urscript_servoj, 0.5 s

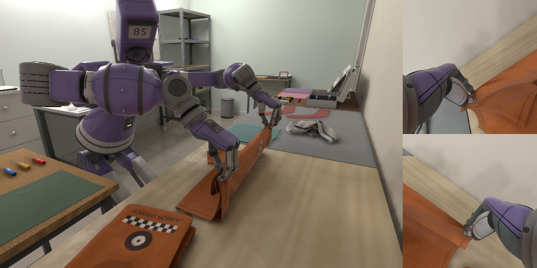R joints -34 125 67 97 -110 53 -128, 640 -258 142, 9 0 -100, 100 0 9, 0, tips 16 37 125, 22 50 126, 2 48 124, -12 47 122. L joints 121 43 -79 99 -126 75 -123, 641 155 141, 9 0 -100, -100 0 -9, 1, tips 15 -35 125, 21 -51 126, 1 -51 125, -13 -47 122. Torso joints 303. Base. Camera 839 -703 418, -48 81 -34, 87 50 -2
servoj([-0.5888, 2.1883, 1.1615, 1.6936, -1.9217, 0.9258, -2.2416]) # right
rq_move(255) # right
set_thumb([0.016, 0.037, 0.125]) # right
set_index([0.022, 0.050, 0.126]) # right
set_middle([0.002, 0.048, 0.124]) # right
set_ring([-0.012, 0.047, 0.122]) # right
servoj([2.1119, 0.7559, -1.3739, 1.7251, -2.1966, 1.3115, -2.1465]) # left
rq_move(253) # left
set_thumb([0.015, -0.035, 0.125]) # left
set_index([0.021, -0.051, 0.126]) # left
set_middle([0.001, -0.051, 0.125]) # left
set_ring([-0.013, -0.047, 0.122]) # left
set_torso([0.303])
set_base([0.000, 0.000, 0.0000])

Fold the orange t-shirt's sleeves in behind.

servoj([-0.7246, 2.3071, 1.1532, 1.4751, -1.9396, 0.7817, -2.2721]) # right
set_thumb([0.020, 0.075, 0.105]) # right
set_index([0.018, 0.026, 0.113]) # right
set_middle([0.005, 0.040, 0.119]) # right
servoj([2.0393, 0.6615, -1.4059, 1.5072, -2.2603, 1.1629, -2.2071]) # left
rq_move(255) # left
set_thumb([0.020, -0.076, 0.104]) # left
set_index([0.018, -0.026, 0.113]) # left
set_middle([0.004, -0.039, 0.119]) # left
set_ring([-0.012, -0.048, 0.122]) # left
set_torso([0.305])
